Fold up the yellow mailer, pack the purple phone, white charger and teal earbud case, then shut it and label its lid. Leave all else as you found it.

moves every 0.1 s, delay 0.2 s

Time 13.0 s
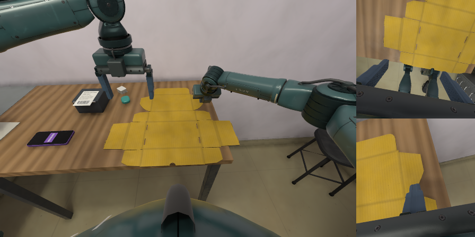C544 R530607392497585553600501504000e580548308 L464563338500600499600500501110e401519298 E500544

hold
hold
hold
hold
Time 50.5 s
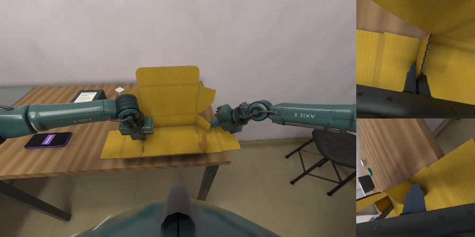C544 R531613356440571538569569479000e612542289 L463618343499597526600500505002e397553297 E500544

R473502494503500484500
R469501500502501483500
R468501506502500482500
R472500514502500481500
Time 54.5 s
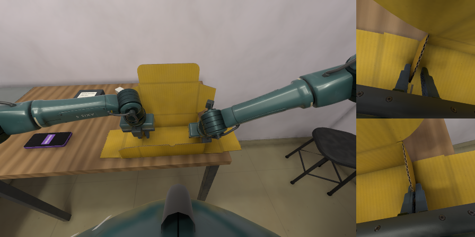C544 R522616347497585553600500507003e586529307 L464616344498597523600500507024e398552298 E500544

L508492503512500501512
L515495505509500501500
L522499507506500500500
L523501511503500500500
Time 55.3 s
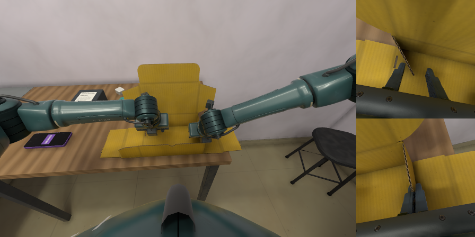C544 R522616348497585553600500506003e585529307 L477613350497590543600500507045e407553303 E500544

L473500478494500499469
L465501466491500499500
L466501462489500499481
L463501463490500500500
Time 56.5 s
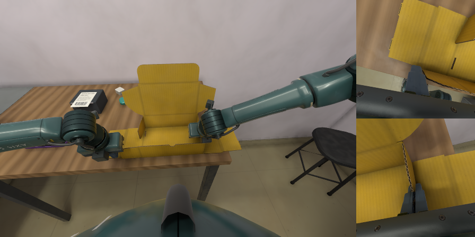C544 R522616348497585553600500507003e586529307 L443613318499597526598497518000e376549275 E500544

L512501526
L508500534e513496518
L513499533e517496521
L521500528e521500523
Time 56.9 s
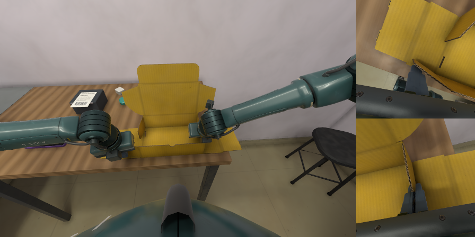C544 R522616347497585553600500506003e586529307 L452613322498597526597495524000e382552283 E500544

L528500520e525504524
L533500511500500500500
L535500502
L535500494
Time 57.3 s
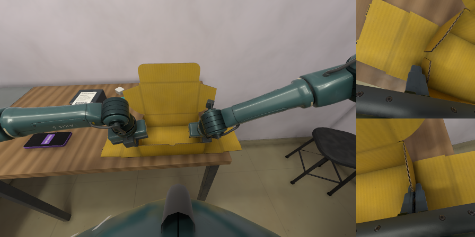C544 R522616348497585553600500506003e586529307 L461613332498597526597496524000e391551292 E500544

L528500489
L502500498500503498500
L473500510500505496500
L456499510501506492500
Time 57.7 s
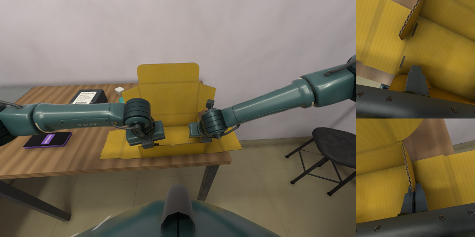C544 R522616347496585553600500507003e586529306 L474613330499597526597495523000e401553300 E500544

L455498503501506489500
L455496501501505487500
L456495503500504486500
L456494505499503485500
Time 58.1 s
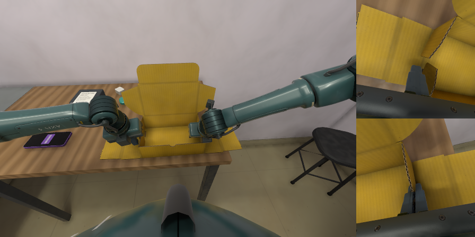C544 R522616348496585553600500507003e586529306 L456612333513596526597483515000e385552287 E500544

L456493505499503485500
L456492506500504485500
L456493505500504485500
L456493505499504485500
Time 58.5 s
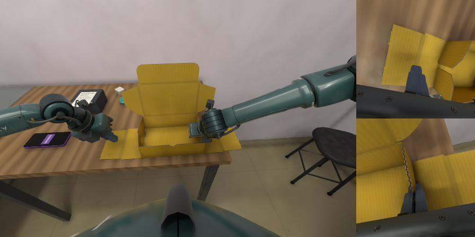C544 R522616347496585553600500507003e586529306 L437609334535590524592462511000e372548267 E500544

L459493505499504486500
L476495503500503491500
L492498501
hold
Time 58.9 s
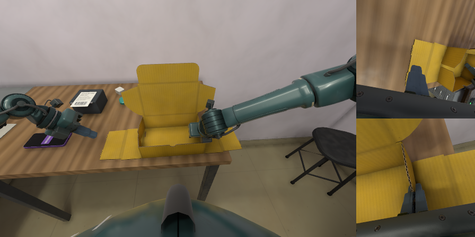C544 R522616347496585553600500507003e586529306 L420606336554581522582443506000e367546255 E500544

hold
hold
hold
L501501500
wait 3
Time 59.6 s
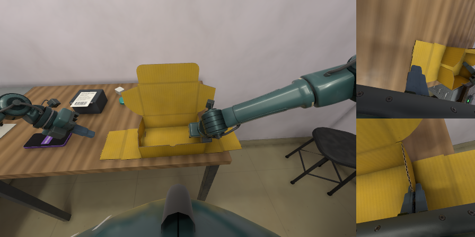C544 R522616347496585553600500507003e586529306 L419606336555581521582443506000e367546255 E500544

R501502500500501504500
R501502500499501508500
R501502500499500511500
R501502500499500511500
R501502499499500511500
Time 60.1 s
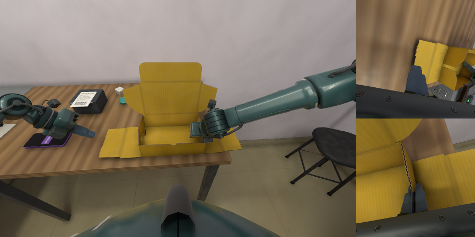C544 R523616348492585553600505506003e589530305 L419606336555581521582443506000e367546255 E500544

R501502499499500510500 L502501500
L511502500
R500502499500500503500 L522504499500499500500
L527506499
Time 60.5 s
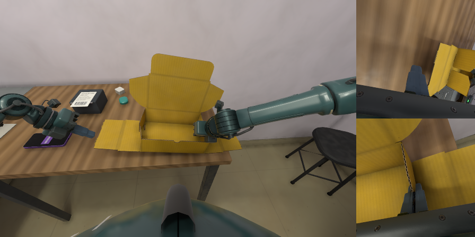C544 R523616348479583552598520506003e596532302 L420606336555581521582443506000e367546255 E500544

R500502499500500500500 L528504499500499500500
R499503500500500496500 L526493500500499498500e502497508
R499503500501500493500 L523481502500499496500e502496507
R499503500501500491500 L523476503500500496500e502497507
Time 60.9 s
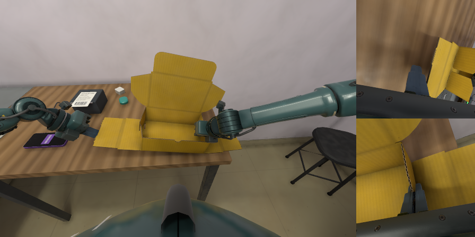C544 R523616348478583552597522506003e597533301 L430608336555581522582443507000e368548258 E500544

R499503500501500490500 L524477502500500497514
R499503500501500489500 L525479502
R500503500501501489500 L527482502500501500529
R500503500500501492500 L527488503
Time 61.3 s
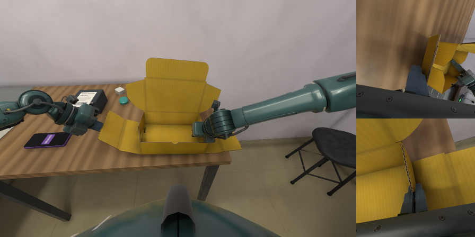C544 R523616348487584552599511507003e591531304 L440599337559578523579439507000e369547261 E500544

L527494503500500499527
R501503500 L527500503
L527503503500500500523
L529507503
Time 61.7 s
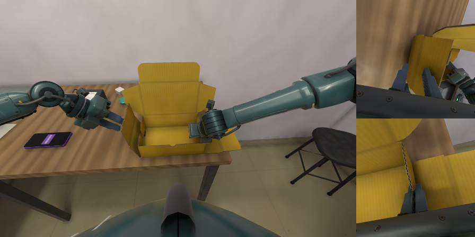C544 R522616348495584553600501507003e586530306 L451594338559578522579438507035e372547267 E500544

L529510503500500500507
L525512502497502502500e514503522
R501503500500500498500 L519513501495504505500e515500523
L512513502496502510500
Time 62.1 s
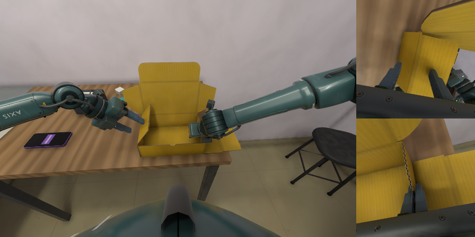C544 R522616348495584553600502507003e587530306 L463597339559578523579439507059e376550275 E500544

L507513503499500516500
L503511505502498519497
L501510506503498520496
L500511506504498520500
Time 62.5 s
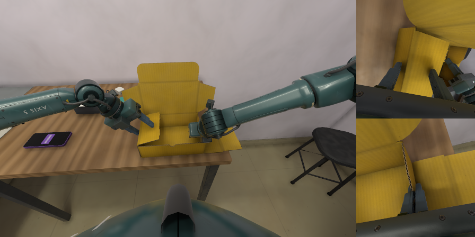C544 R522616348496585553600500507003e586529307 L469601340548586517587450507059e383548285 E500544

L499512507505498520497
L498514508506498519500
L498515510507498518496
L497516513510498515500
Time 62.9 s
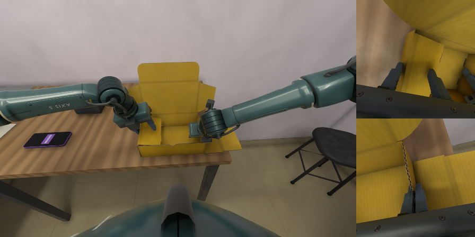C544 R522616348497584553600500506003e586529307 L469605342520595523597477508053e392545295 E500544

L496517516514499511491
L494516517517499507500
L495513516518500503500
L495508511512500501500
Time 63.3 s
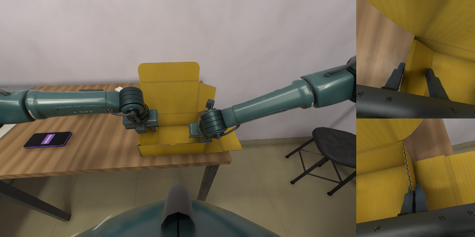C544 R523616348497585553600500506003e586529307 L468611347498593538600499509042e400545301 E500544

L495503505504500500484
L494500501
L492500500500500500490
R500503499 L492500500500500501490
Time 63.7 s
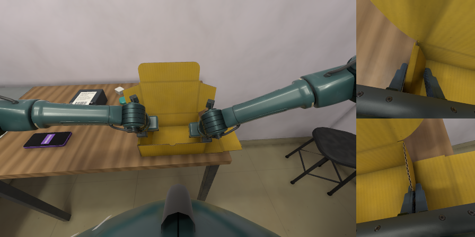C544 R523616348497585553600500506003e586529306 L466614351496585553600500509033e400548300 E500544

L492500501500499501490
L493500501499499502490
L494501501499499502490
L496501501500499502490
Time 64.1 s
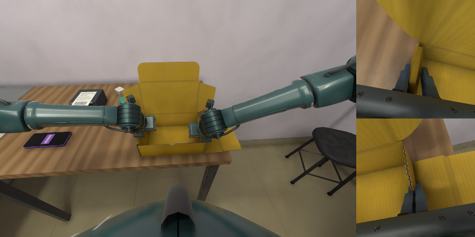C544 R522616348496585553600500506003e586529307 L464613351498585553600498508022e397548298 E500544

L497501501500499502491
L498501501499499502492
L499501501499499502493
L500501501500499501495
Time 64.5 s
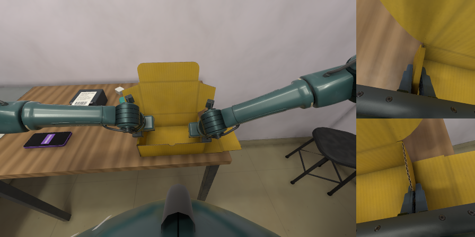C544 R522616348497585553600500506003e586529307 L463613351497585553600498508013e397548298 E500544

L500501501500499501495
L500501501500499501495
hold
hold
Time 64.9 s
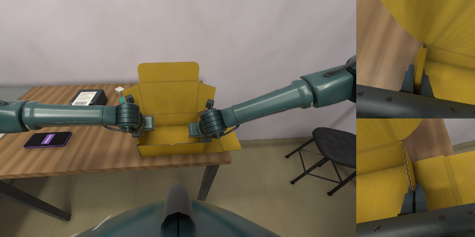C544 R522616348497585553600500506003e586529307 L463613351496585553600499508009e397548298 E500544

hold
R501503499500499500507 L500506501500499500507
L500512501
L500516500
L500519500499499500507
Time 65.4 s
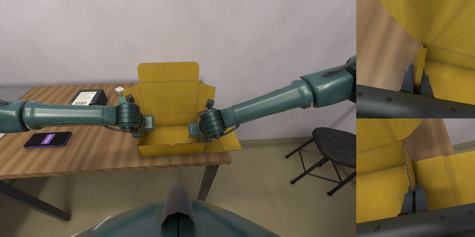C544 R522616348497584553600500506003e586529307 L463613351496585553600500508010e397548298 E500544

L500520500
L500520500
L500515501
R500503500499500500512 L500508501
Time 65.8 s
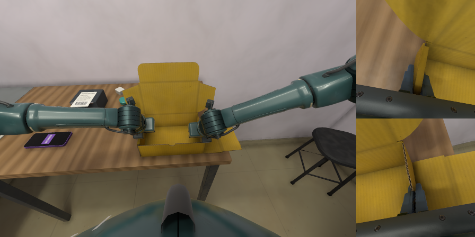C544 R522616348497584553600500506003e586530307 L463616351496585553600499509010e397549299 E500544

L500502501
R501503500500499500527 L500497501
L500496501
hold
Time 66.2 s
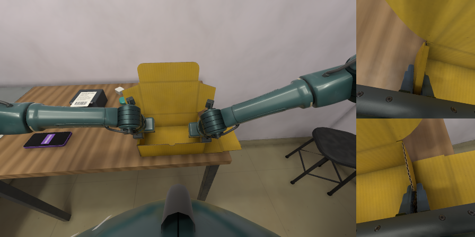C544 R522616348497585553600500506012e586529307 L463616350496586552600500509010e397549298 E500544

L500499501
R500499498
R501482487e504486496
R503464476500501501497e512473490
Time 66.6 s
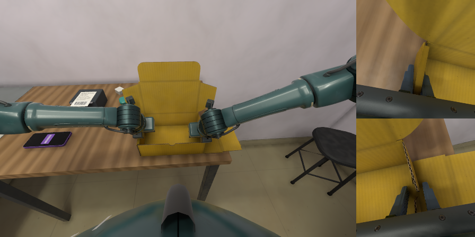C544 R522616348497585553600500507030e586529306 L463615350496585553600500508010e397548298 E500544

R509456476498501504500
R517460481494501507500
R530475495489502514497
R540489508484502521500
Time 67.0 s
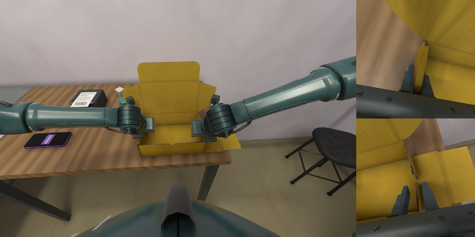C544 R524604340495585552600502506027e592521302 L463615351496585553600500509010e398549298 E500544

R547496516482503524497
R547499517484503523500
R546507514486502520497
R545517511488501517500
